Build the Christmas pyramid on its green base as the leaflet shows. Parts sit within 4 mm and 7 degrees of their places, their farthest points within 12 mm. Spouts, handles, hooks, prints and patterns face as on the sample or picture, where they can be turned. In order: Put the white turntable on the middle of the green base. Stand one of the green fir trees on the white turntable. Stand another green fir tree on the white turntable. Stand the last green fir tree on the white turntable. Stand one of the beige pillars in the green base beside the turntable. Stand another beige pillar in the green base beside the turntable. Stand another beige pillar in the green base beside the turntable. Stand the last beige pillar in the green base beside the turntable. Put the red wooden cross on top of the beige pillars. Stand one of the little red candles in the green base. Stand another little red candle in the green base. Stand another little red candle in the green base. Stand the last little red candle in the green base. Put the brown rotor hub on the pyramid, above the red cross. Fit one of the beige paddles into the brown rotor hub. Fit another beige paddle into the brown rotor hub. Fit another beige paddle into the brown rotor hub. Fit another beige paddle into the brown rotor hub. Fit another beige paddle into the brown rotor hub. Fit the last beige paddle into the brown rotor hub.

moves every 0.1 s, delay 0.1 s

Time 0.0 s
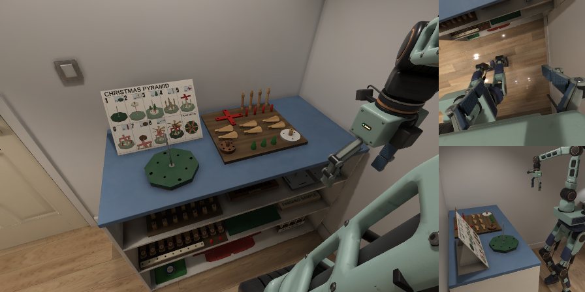C541 R575590330500600501594499533138e529501256 E481541

hold
B501499500
B504495500
B507490500
B511486500
B514482500
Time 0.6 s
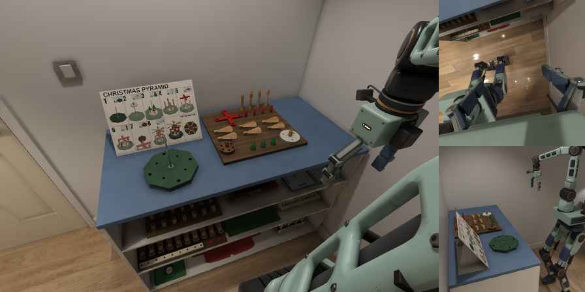C541 R575590330501600501594499533138e530501257 E481541

B517477500
B520473499
B523471499
B525468500
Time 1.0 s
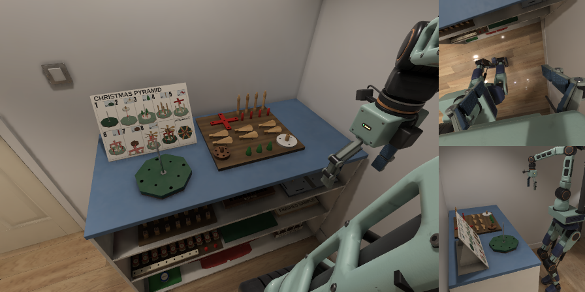C541 R575590330500600501594499533138e530501258 E481541

B526466500
B528464500
B529463499
B529462499
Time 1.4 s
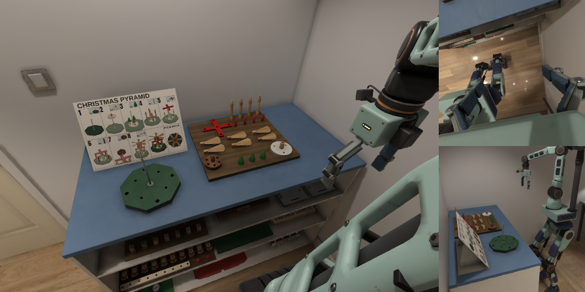C541 R575590330500600501594499533138e531501259 E481541

B528463500
B528464500
B526466500
B525467499
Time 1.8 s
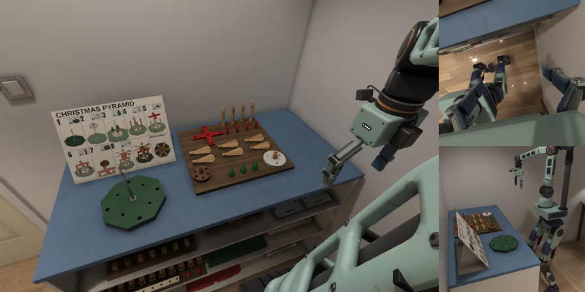C541 R575590330500600500594499533138e531501258 E481541

B523470499
B521473500
B518477500
B514481500
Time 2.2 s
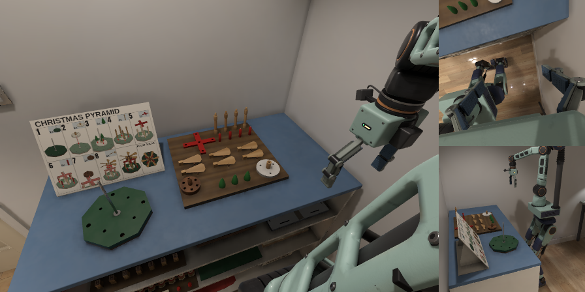C541 R575590329500600500594500533138e530501258 E481541

B511486500
B508490500
B505494500
hold
